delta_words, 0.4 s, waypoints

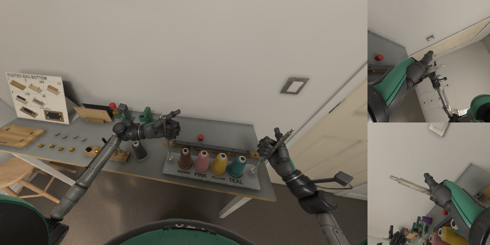R 268 368 272, -85 -21 48, 47 11 88, 0, tips 65 96 79, 22 46 68, 5 47 65, -12 45 60, -29 43 54. L -17 322 271, 77 -18 -61, -63 -13 -76, 0, tips 64 -96 79, 22 -46 67, 5 -47 65, -12 -45 60, -29 -43 55. Base. Head 4 44. Camera 595, 0 71 71, 100 0 0

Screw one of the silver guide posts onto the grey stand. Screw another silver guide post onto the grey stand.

R right 12 down 2 away 16 cw 17t499501501i501501496m500502498r500501497l500501499 L left 12 near 14 cw 17 tipleft 1t500500500i500499498m500499497r500500499l500500499 B500500500
